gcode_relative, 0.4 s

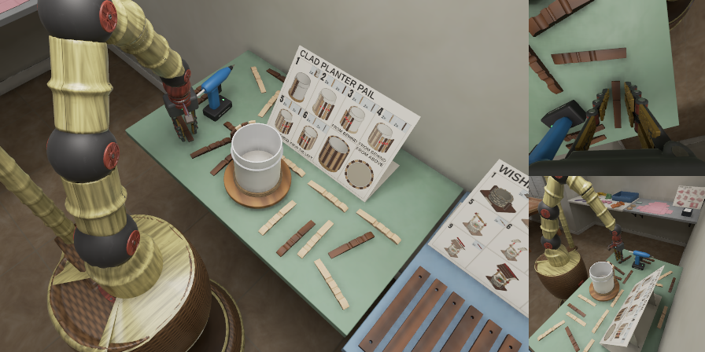R 435 275 44, 4 11 -99, -94 33 0, 32. Base. Camera 23 -472 1001, 40 38 -83, 69 -72 0

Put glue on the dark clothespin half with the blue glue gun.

G91 G1 X-0.6 Y39.0 Z43.8 A-25.5 B8.0 C8.1 S73.6
